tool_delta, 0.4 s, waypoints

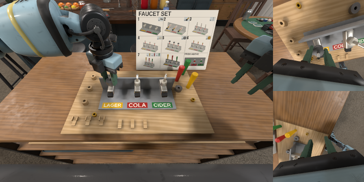R 324 242 220, 0 100 0, 50 0 -86, 40. L -106 315 310, 0 100 0, 88 0 -47, 34. Base. Head 0 51. Camera 436, 0 78 63, 100 0 0

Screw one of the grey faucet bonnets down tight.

R500500500 L500502499500500510515 B500500500
